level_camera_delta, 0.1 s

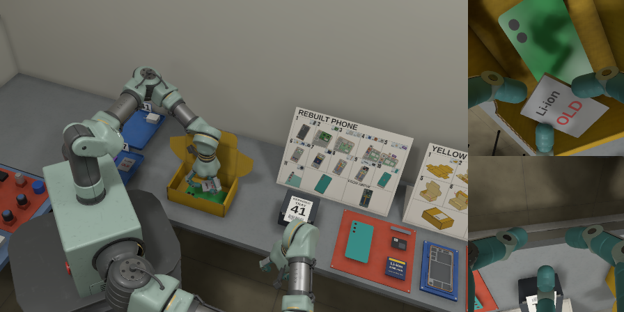R 195 1190 745, -10 97 24, -61 -25 75, 40, tips 0 -28 147, 25 14 146, -24 14 146. L -27 1277 1121, 0 100 0, 34 0 94, 46, tips 0 33 133, 23 -13 131, -29 -18 134. Base. Camera 2151, 4 71 71, 100 -6 0

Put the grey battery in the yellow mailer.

R500500500500500500501t500500500i500500500m500501500 L500540500500501500485t500495498i500500500m505506497 B500500500
